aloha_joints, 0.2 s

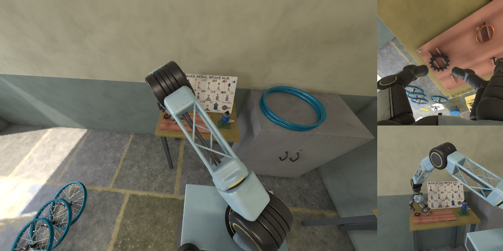R joints -45 59 -21 74 24 51 142, 747 443 46, 0 0 -100, -56 -83 0, 52, tips 0 -39 161, 30 125 157, 0 37 163, -30 124 157. Torso joints 553. Camera 15 210 867, 61 5 -79, 8 -100 0
[-0.783, 1.033, -0.368, 1.296, 0.413, 0.886, 2.485, 0.34, 0.000, -0.039, 0.161, 0.030, 0.125, 0.157, 0.000, 0.037, 0.163, -0.030, 0.124, 0.157, 0.553]

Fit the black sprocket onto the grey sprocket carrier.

[-0.793, 1.047, -0.387, 1.293, 0.439, 0.884, 2.566, 0.34, 0.000, -0.039, 0.160, 0.030, 0.124, 0.157, 0.000, 0.037, 0.163, -0.030, 0.124, 0.157, 0.553]
